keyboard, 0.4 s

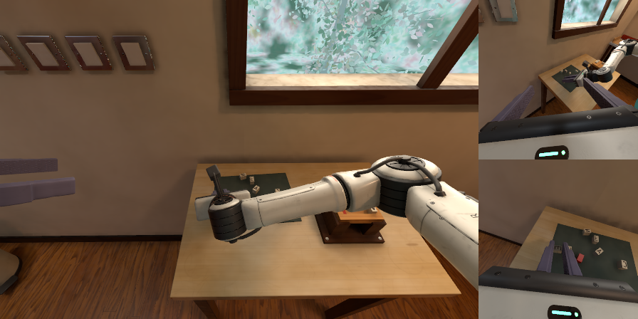R -59 496 355, -15 69 70, 98 0 21, 21. L -306 240 211, 63 51 59, 77 -28 -58, 128. Base. Camera 1348, 0 70 72, 100 0 0

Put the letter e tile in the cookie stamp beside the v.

R> d42 r51 s8 e16 x8
